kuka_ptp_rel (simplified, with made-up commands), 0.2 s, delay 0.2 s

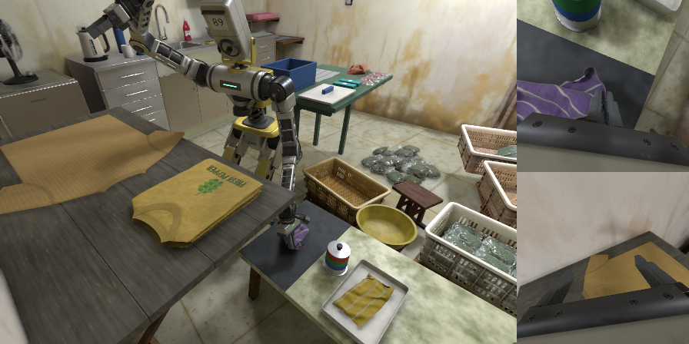R joints 130 33 -77 86 60 -106 -120, 515 -226 900, 81 -35 -46, -39 -92 1, 110. L joints -8 8 22 82 -3 -66 -113, 304 444 89, 11 28 -95, 99 -8 9, 7. Torso joints 266. Base. Camera 1018 773 1003, -68 -47 -56, -56 83 -2

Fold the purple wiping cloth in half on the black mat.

R: PTP_REL {A1 0.03, A2 -0.03, A3 0.00, A4 -0.08, A5 0.00, A6 0.00, A7 -0.05}
L: PTP_REL {A1 -4.05, A2 -0.22, A3 2.96, A4 11.72, A5 7.55, A6 -6.85, A7 -3.75}
L: GRIP(6.0)
